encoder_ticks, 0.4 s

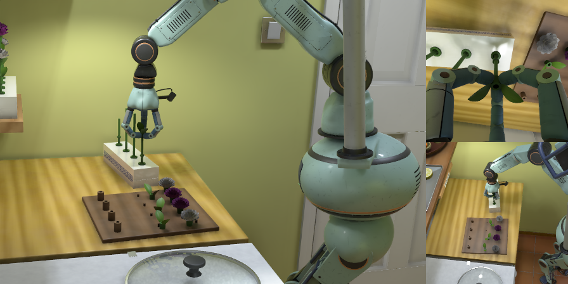R joints -22 36 91 -4 46 -88, 497 208 137, 0 0 -100, -38 93 0, 8, tips 0 -13 131, 10 6 131, -10 6 130. Torso joints 286. Base. Camera -255 1771 661, 31 -90 -29, -94 -34 6
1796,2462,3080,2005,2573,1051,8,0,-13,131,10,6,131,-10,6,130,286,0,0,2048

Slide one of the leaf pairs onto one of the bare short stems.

1809,2443,3112,2041,2536,1012,0,0,-6,126,0,0,123,0,1,124,285,0,0,2048
